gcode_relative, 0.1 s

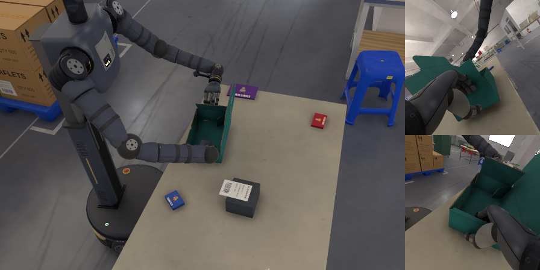R 482 -128 20, -32 13 -94, 7 99 12, 6, tips 19 33 124, 21 53 123, 4 55 123, -11 54 118, -28 57 109. L 488 128 82, -3 -65 -76, 2 75 -66, 34, tips 15 -17 124, 20 -66 124, 5 -66 122, -12 -72 120, -28 -80 109. Base. Camera 733 -1204 1264, -15 69 -71, 99 14 -7

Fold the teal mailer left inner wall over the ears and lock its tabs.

T1 G91 G1 X0.0 Y0.0 Z0.0 A0.0 B0.0 C0.0 S0.1
T2 G91 G1 X-0.8 Y-1.0 Z-4.2 A4.0 B0.0 C0.0 S51.1
T2 M100 (index) 0.0 -1.3 1.0
T2 M100 (middle) -0.1 -1.2 0.9
T2 M100 (ring) -0.1 -1.8 -0.1
M100 (base) 0.0 0.0 -0.1
